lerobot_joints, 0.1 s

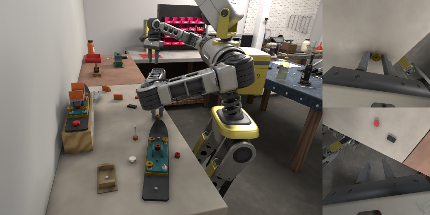R joints 66 84 -46 116 97 -109 -22, 337 -389 212, 0 0 -100, 81 -59 0, 34. L joints 72 3 -94 102 71 -89 46, 307 -67 16, 0 0 -100, -80 -60 0, 36. Torso joints 426. Base. Camera 319 908 514, -3 -91 -42, -100 1 3
{"right_j1.pos": 66.2, "right_j2.pos": 84.0, "right_j3.pos": -46.2, "right_j4.pos": 116.0, "right_j5.pos": 96.9, "right_j6.pos": -109.4, "right_j7.pos": -21.7, "right_grip.pos": 31, "left_j1.pos": 71.7, "left_j2.pos": 3.5, "left_j3.pos": -93.6, "left_j4.pos": 101.6, "left_j5.pos": 71.3, "left_j6.pos": -89.0, "left_j7.pos": 46.0, "left_grip.pos": 33, "t1.pos": 425.8, "forward.pos": 0.0, "left.pos": 0.0, "turn_left.pos": 0.0}

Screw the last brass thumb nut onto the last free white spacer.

{"right_j1.pos": 66.2, "right_j2.pos": 84.0, "right_j3.pos": -46.2, "right_j4.pos": 116.0, "right_j5.pos": 96.9, "right_j6.pos": -109.4, "right_j7.pos": -21.7, "right_grip.pos": 31, "left_j1.pos": 71.8, "left_j2.pos": 3.1, "left_j3.pos": -93.7, "left_j4.pos": 101.4, "left_j5.pos": 71.3, "left_j6.pos": -89.4, "left_j7.pos": 46.1, "left_grip.pos": 0, "t1.pos": 425.8, "forward.pos": 0.0, "left.pos": 0.0, "turn_left.pos": 0.0}
